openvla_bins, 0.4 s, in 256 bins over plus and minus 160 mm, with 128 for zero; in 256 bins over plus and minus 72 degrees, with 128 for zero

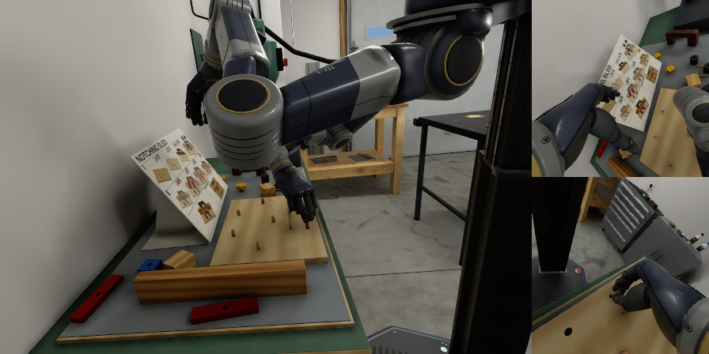R 107 104 731, 20 94 28, 45 16 -88, 2, tips 15 38 124, 23 55 126, 7 55 125, -10 41 60, -22 40 55. L -118 -139 674, 11 94 33, 72 16 -68, 96, tips 15 12 123, 21 -106 124, 4 -106 125, -13 -107 122, -28 -104 102. Base. Camera 417, -11 -94 -33

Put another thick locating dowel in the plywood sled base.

129 133 130 128 128 128 0 128 128 128 128 128 128 128 128 128 128 128 128 128 128 128 128 128 128 128 128 128 255 128 128 128 128 128 128 128 128 128 128 128 128 128 128 128 128 128 128
